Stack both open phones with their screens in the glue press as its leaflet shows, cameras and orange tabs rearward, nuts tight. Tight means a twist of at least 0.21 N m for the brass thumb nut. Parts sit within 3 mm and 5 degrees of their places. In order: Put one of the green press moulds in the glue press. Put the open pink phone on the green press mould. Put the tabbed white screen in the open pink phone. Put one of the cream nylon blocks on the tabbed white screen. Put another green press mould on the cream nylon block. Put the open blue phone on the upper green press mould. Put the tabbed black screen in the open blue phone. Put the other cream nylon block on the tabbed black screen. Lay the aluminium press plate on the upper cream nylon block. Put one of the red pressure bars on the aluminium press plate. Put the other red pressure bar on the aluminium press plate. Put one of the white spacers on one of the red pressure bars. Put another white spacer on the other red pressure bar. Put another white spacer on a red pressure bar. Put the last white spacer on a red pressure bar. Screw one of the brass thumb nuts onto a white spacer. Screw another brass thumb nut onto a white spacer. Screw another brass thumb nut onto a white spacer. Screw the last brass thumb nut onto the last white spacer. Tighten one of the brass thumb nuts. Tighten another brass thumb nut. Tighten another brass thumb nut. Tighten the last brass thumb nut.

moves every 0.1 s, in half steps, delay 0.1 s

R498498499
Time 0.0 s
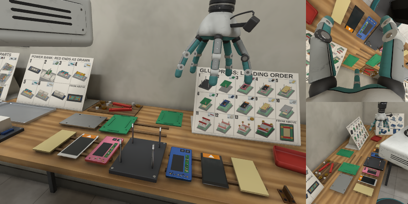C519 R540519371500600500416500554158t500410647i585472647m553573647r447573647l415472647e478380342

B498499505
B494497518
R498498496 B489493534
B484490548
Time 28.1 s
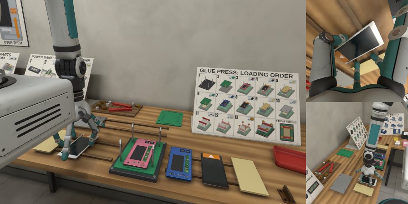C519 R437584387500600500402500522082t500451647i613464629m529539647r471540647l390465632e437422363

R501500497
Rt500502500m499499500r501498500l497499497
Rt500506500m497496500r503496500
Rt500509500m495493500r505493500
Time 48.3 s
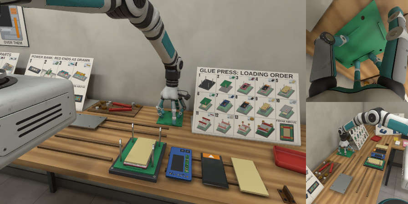C519 R524585458501600500402501521072t500454646i598468640m524536646r476536646l400468640e479473381

R496504498i494502503l504501502
R496500498
R498494497i496502502l503501502
R499488498l504501502
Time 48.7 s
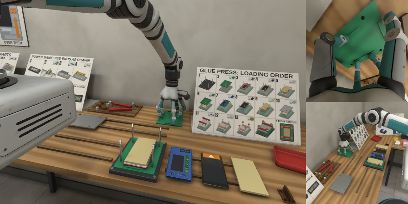C519 R524585458501600500402501521072t500455646i592470644m524536646r476536646l404469642e479473381

R499480498
R499474498
R501480497
Rl502501501
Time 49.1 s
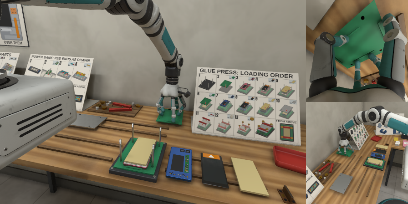C519 R524582458500600500402500521072t500455646i589471645m524536646r476536646l408470644e479470380

hold
hold
R498470497
R494442490
R485422469
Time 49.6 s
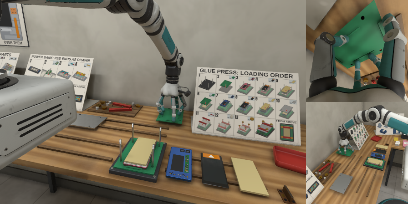C519 R524580458500600500402500521072t500455646i589471645m524536646r477536646l410471645e478468380

R475418443
R465428421
R457450405
R453468398
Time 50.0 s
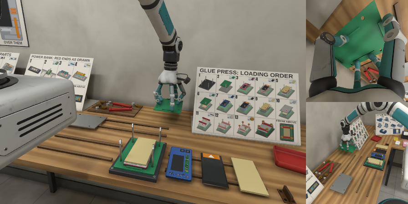C519 R519563447500600501402500521072t500455646i589471645m524536646r477536646l410471645e474446372

R452480394
R451490392
R452496391
R453498393
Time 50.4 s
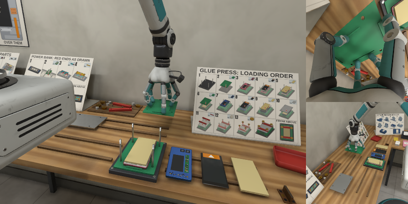C519 R508559424500600501402500521072t500455646i589471645m524536646r477536646l410471645e468427359

R452498394
R451498392
R451498392
R453498396
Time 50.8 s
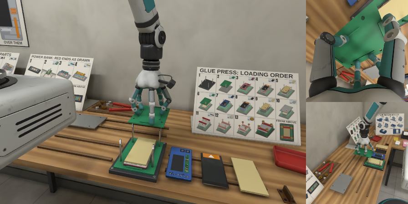C519 R497559400500600501402500521072t500455646i589471645m524536646r477536646l410471645e462416347

R457498405
R466498423
R476500445
R489500472
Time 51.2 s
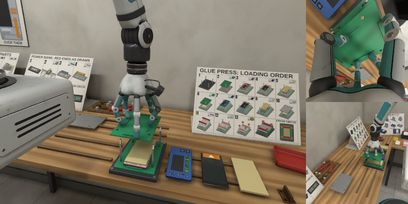C519 R488559380500600501402500521072t500455646i589471645m524536646r477536646l410471645e457409336

hold
R500498500
hold
R502498499
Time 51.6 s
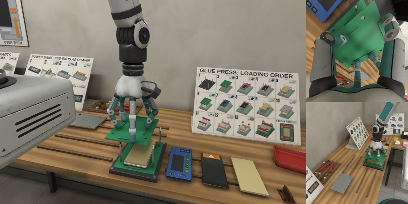C519 R486559376500600500402500521072t500455646i589471645m524536646r477536646l410471645e456408335

R511500496500502500500
R521502493
R522502494
R518502495
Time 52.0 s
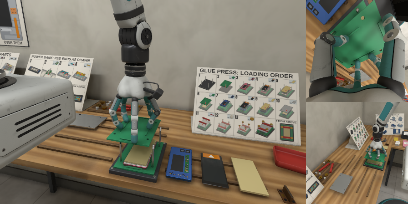C519 R489560376500600500402500521072t500455646i589471645m524536646r477536646l410471645e457409335

R513502495
R510500497500502500500
R503502498
R499504498
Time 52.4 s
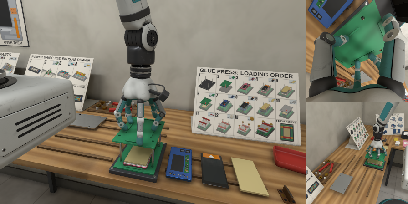C519 R492560375500600500402500522072t500455646i589471645m524536646r477536646l410471645e459410335

R499504498
R502504499
R502508499
R499510498
